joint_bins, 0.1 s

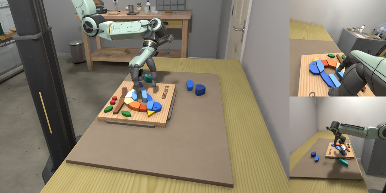R joints 30 17 80 -42 -101 119, 444 -385 92, 13 -27 -95, -86 -50 2, 37, tips 20 18 149, 20 94 150, 8 52 89, -13 48 79. Torso joints 823. Base. Camera 390 -1269 509, 5 88 -47, 100 -7 -4

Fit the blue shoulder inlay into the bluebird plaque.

127 128 129 129 133 116 58 128 129 128 128 127 128 128 128 128 128 128 128 128 128 128 128
